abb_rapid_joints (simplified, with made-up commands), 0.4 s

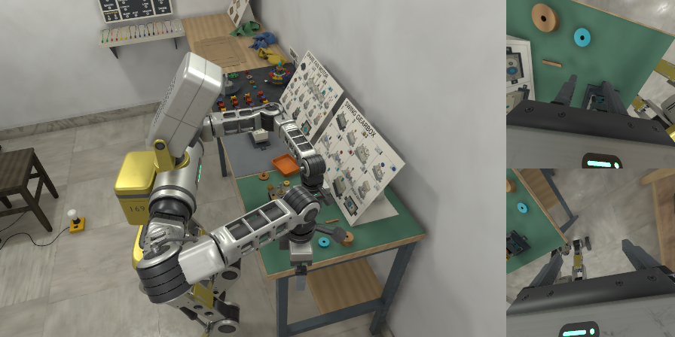R joints -19 128 34 105 -53 89 -147, 380 -308 292, 0 0 -100, 0 -100 0, 110. L joints 91 14 -90 85 -89 90 -2, 454 8 113, -1 0 -100, -96 -28 1, 50. Torso joints 387. Base. Camera 309 -805 1055, -3 74 -67, 100 0 -5
T_ROB_R: MoveAbsJ [-19.0,127.9,33.9,105.4,-53.4,89.2,-147.3], v10, fine, tool0;
T_ROB_R: g_MoveTo 110.0;
T_ROB_L: MoveAbsJ [90.9,13.8,-90.3,84.9,-88.5,90.2,-2.5], v10, fine, tool0;
T_ROB_L: g_MoveTo 49.8;
Set_torso [386.7];
Set_base [0.0,0.0,0.0];

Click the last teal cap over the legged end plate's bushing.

T_ROB_L: MoveAbsJ [86.8,-0.2,-92.5,61.2,-91.5,86.2,-12.1], v300, fine, tool0;
